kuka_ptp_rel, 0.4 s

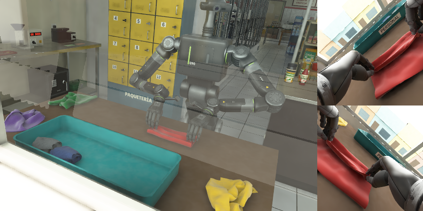R joints 18 34 -55 119 -11 -59 56, 427 -78 833, 36 10 -93, 90 24 37, 0, tips 14 40 123, 22 54 126, 3 54 125, -13 54 122, -29 57 110. L joints 43 48 -85 120 -13 -61 85, 430 124 831, 37 -8 -93, -91 20 -37, 0, tips 14 -42 124, 21 -55 127, 3 -54 125, -13 -53 122, -30 -56 110. Torso joints 331. Base. Camera 1541 459 1463, -84 -40 -38, -46 88 9

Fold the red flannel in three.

R: PTP_REL {A1 0.06, A2 -0.05, A3 0.00, A4 0.01, A5 0.05, A6 -0.07, A7 -0.05}
R: GRIP(44.7)
R: SET_thumb({thumb_x -0.6, thumb_y -21.4, thumb_z 2.4})
R: SET_index({index_x -0.7, index_y 17.2, index_z -0.4})
R: SET_middle({middle_x 0.4, middle_y 13.1, middle_z -0.2})
R: SET_ring({ring_x 0.9, ring_y 11.8, ring_z -2.1})
R: SET_little({little_x 2.4, little_y 11.3, little_z -0.8})
L: PTP_REL {A1 0.00, A2 -0.03, A3 0.00, A4 0.04, A5 0.01, A6 -0.07, A7 -0.02}
L: GRIP(45.8)
L: SET_thumb({thumb_x -0.8, thumb_y 23.1, thumb_z 2.9})
L: SET_index({index_x 0.2, index_y -17.1, index_z -0.4})
L: SET_middle({middle_x 0.5, middle_y -15.2, middle_z 0.2})
L: SET_ring({ring_x 0.6, ring_y -12.6, ring_z -1.8})
L: SET_little({little_x 2.2, little_y -12.3, little_z -1.2})
